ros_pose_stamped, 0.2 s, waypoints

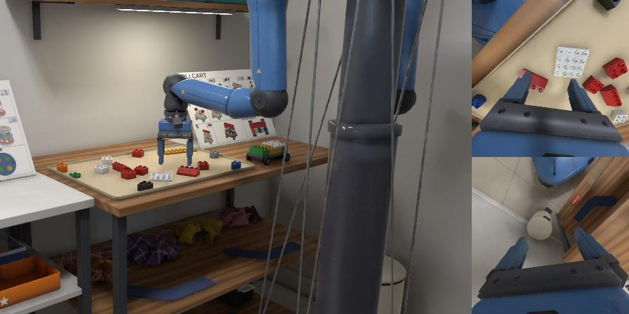R 325 -303 115, 0 0 -100, 34 94 0, 94. L 307 366 53, 0 -1 -100, 37 93 -1, 74. Base. Camera -1282 786 487, 90 -35 -25, -35 -94 4
right_pose: {position: {x: 0.3251, y: -0.3035, z: 0.1152}, orientation: {x: -0.171, y: -0.985, z: -0.001, w: 0.001}}
right_gripper: {position: 0.0940}
left_pose: {position: {x: 0.3071, y: 0.3659, z: 0.0533}, orientation: {x: 0.190, y: 0.982, z: -0.004, w: 0.002}}
left_gripper: {position: 0.0736}
base: {forward: 0.0000, left: 0.0000, turn_left: 0.000}

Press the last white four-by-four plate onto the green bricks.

right_pose: {position: {x: 0.3251, y: -0.3035, z: 0.1150}, orientation: {x: -0.171, y: -0.985, z: -0.001, w: 0.001}}
left_pose: {position: {x: 0.2965, y: 0.3989, z: 0.0495}, orientation: {x: 0.158, y: 0.987, z: -0.001, w: -0.001}}
